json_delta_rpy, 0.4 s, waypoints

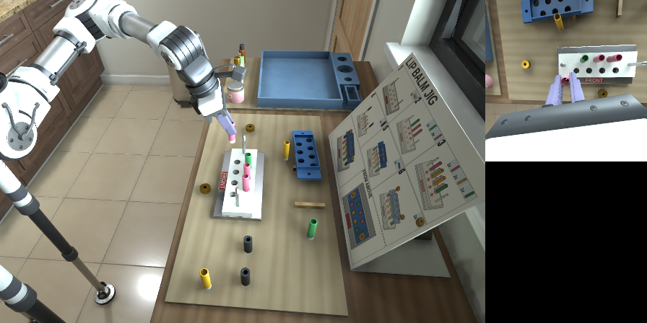R 713 -107 132, 37 -11 -92, -30 -96 0, 15. Camera 509 -675 612, 27 66 -70, 92 -40 -3

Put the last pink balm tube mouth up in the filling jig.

{"arm": {"position": {"x": 2.7, "y": -25.0, "z": -33.2}, "rotation": {"roll": -0.1, "pitch": 0.0, "yaw": -2.0}, "grip": 0.08}}
